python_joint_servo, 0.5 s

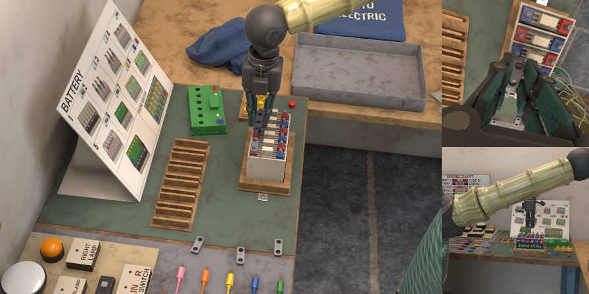R joints 129 53 55 118 -71 -78 -58, 639 -252 163, -1 0 -100, -92 -40 1, 16. Torso joints 604. Camera 124 715 1133, 38 -60 -70, -83 -55 2
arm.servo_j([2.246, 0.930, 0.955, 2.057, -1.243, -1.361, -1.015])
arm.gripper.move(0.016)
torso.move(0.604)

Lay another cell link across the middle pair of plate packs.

arm.servo_j([2.230, 0.932, 0.941, 2.055, -1.269, -1.336, -1.035])
arm.gripper.move(0.000)
